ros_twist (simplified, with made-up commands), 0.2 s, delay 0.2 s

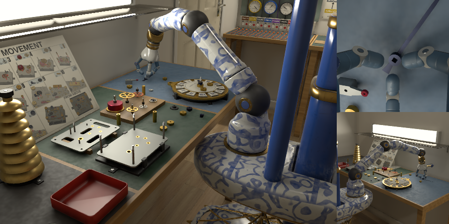R 637 -254 798, 25 0 -97, -96 -11 -25, 25, tips 0 -21 133, 18 11 132, -18 10 133. Base. Camera -139 982 1269, 42 -81 -41, -88 -47 2

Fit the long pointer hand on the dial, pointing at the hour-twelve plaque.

twist: {linear: {x: -0.003, y: -0.007, z: -0.012}, angular: {x: -0.01, y: 0.51, z: 0.00}}
gripper: {position: 0.026}
thumb: {thumb_x: 0.000, thumb_y: 0.000, thumb_z: 0.000}
index: {index_x: 0.000, index_y: 0.000, index_z: 0.000}
middle: {middle_x: 0.000, middle_y: 0.000, middle_z: 0.000}
cmd_vel: {linear: {x: 0.000, y: 0.000}, angular: {z: 0.00}}
